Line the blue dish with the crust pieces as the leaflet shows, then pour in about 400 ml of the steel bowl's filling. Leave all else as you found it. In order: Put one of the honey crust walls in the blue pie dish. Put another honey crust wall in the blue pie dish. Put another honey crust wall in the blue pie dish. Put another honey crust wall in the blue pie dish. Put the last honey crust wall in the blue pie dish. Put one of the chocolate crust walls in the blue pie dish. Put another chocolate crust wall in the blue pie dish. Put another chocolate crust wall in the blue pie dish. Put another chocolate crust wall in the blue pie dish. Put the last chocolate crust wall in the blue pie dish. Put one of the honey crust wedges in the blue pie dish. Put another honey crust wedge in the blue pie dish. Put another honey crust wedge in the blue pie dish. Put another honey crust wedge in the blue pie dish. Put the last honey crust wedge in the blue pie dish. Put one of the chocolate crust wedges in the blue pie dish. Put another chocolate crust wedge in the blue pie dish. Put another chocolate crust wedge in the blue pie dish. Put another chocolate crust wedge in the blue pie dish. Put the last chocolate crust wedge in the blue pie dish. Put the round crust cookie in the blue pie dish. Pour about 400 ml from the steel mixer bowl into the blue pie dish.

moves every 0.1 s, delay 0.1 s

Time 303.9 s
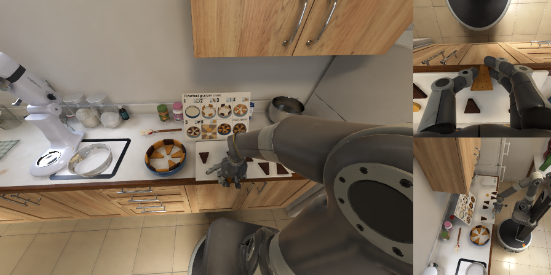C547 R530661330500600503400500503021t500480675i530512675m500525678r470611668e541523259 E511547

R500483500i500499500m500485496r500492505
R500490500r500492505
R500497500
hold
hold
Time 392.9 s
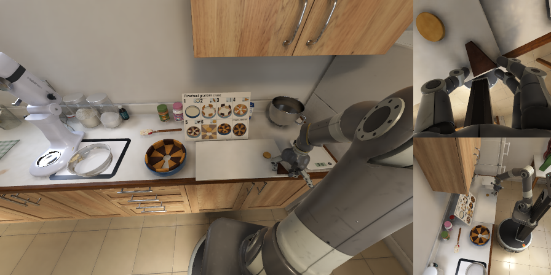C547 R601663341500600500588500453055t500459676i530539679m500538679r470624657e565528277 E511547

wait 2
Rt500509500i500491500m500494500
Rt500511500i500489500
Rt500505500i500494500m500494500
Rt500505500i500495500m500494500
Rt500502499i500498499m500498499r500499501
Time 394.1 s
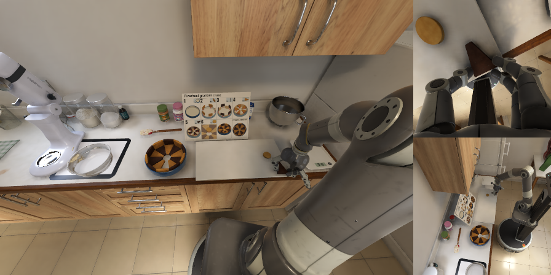C547 R601663342500600500584500446037t500468676i530529678m500529678r470618662e565528278 E511547

R497500511500533500500r500496503
R498501511500535500500r500497502
R500501511501536500500
R502501511501537500500
R504501510500536500500
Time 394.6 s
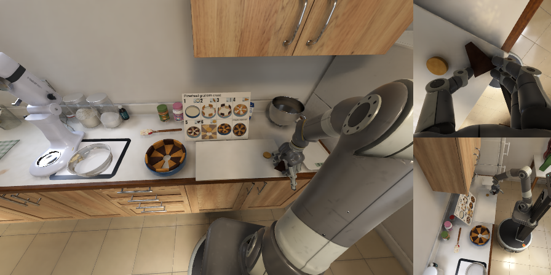C547 R600663348500600500537500407036t500469676i530529678m500529678r470611667e564529282 E511547

R507500510500536500500
R508501509500535500500
R509501509500534500500e504504509
R509500508500530500500
R508501507500523500500
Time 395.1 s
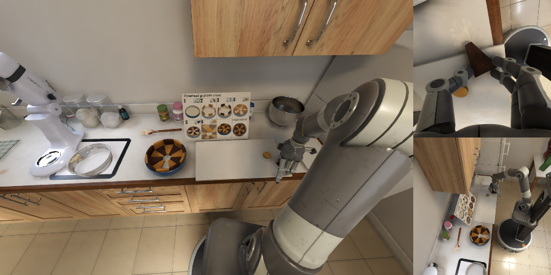C547 R603663353500600500469500405036t500469676i530529678m500529678r470611667e564531288 E511547

R505501505500515499500
R503500502500508499500
R502501500500503500500
R501501500
hold
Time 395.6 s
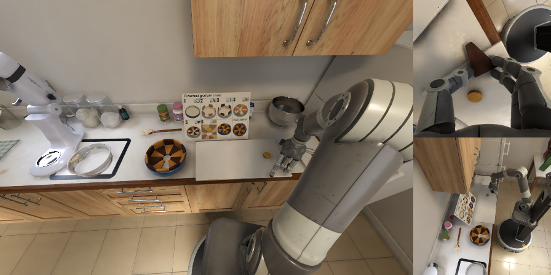C547 R606663355500600500445500417036t500469676i530529678m500529678r470611667e565533290 E511547

R500500500500500500500
hold
Rt500501500i500498500
R500500500t500501500i500500501
R500498500t500498500i500502500m500502500
R500494500t500497500i500503500m500503500
R502492500501498500500t500496500i500503499m500504500
R505492499501493501500r500506496
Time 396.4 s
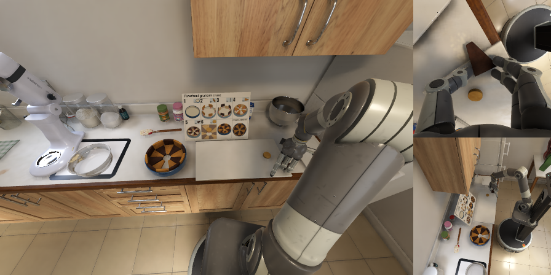C547 R606662355500600500445500416040t500467676i530531678m500530678r470611667e564532290 E511547

R511495498501485502500r500509493
R519498498501476503500i500501500m500501500r500510492
R523501497501471504500r500508494
R524504497501470505500r500506496
R518507498501476504500
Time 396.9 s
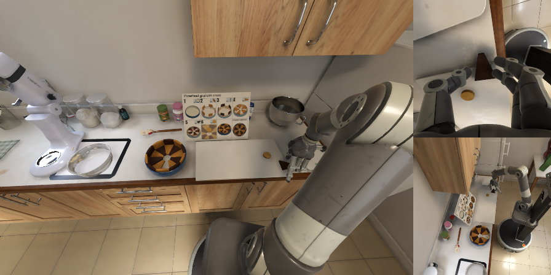C547 R615660354495600501482500402045t500465676i530533678m500533678r470623658e569533289 E511547

R509511499500488501500
R502511500r500501499
R500507500500500500500
hold
R500500499r500502498
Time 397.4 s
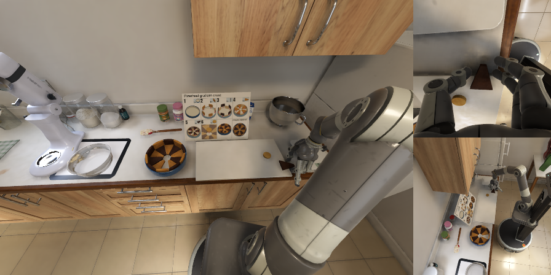C547 R619665354492600500499500400045t500465676i530533678m500533678r470623659e575536291 E511547

hold
R500500500
Rr500503497
Rt500508500i500492500m500493500r500502498
Rt500512500i500488500m500489500
Rt500512500i500488500m500489500
Ri500494500m500494500
